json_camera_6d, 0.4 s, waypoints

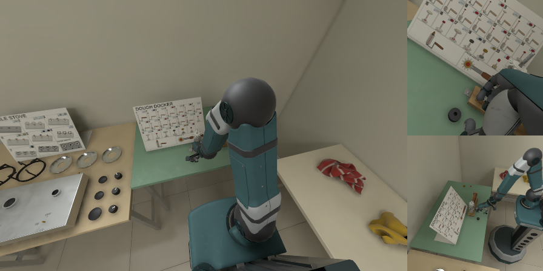R -55 118 803, -19 66 73, -21 -75 63, 23, tips 16 20 106, 17 74 108, 6 44 75. Base. Head -10 50. Camera 778, 0 -64 -77
{"arm": {"position": [-0.055, 0.118, 0.803], "rotation": [-0.959, 0.037, -0.281, -0.213, -0.749, 0.627], "gripper": 0.023, "thumb": [0.016, 0.020, 0.106], "index": [0.017, 0.074, 0.108], "middle": [0.006, 0.044, 0.075]}, "base": [0.000, 0.000, 0.000], "head": [-0.174, 0.874]}

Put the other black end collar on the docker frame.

{"arm": {"position": [-0.057, 0.160, 0.842], "rotation": [-0.958, 0.043, -0.285, -0.220, -0.748, 0.626], "gripper": 0.023, "thumb": [0.016, 0.021, 0.106], "index": [0.016, 0.074, 0.108], "middle": [0.006, 0.044, 0.075]}, "base": [0.000, 0.000, 0.000], "head": [-0.174, 0.874]}
